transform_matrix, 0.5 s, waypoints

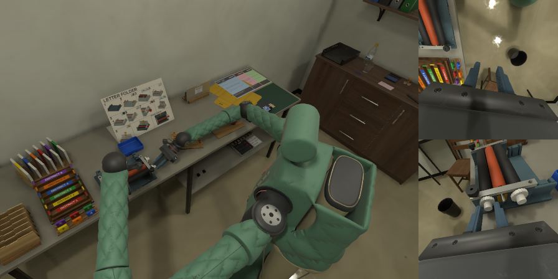R 726 71 864, 31 81 -50, 93 -36 0, 26. L 612 406 1104, -1 0 -100, -85 53 1, 36. Base. Camera 107 757 2052, 29 -63 -72, -86 -50 9
right matrix: 0.175 0.935 0.309 0.726 0.469 -0.355 0.808 0.071 0.865 0.004 -0.501 0.864; gripper: 0.026
left matrix: -0.532 -0.847 -0.010 0.612 -0.847 0.532 0.004 0.406 0.002 0.011 -1.000 1.104; gripper: 0.036
base: 0.000 0.000 0.000

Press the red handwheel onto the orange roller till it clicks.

right matrix: 0.377 0.889 0.261 0.708 0.460 -0.424 0.780 0.010 0.804 -0.174 -0.569 0.937; gripper: 0.056
left matrix: -0.532 -0.847 -0.010 0.611 -0.847 0.532 0.004 0.406 0.002 0.011 -1.000 1.104
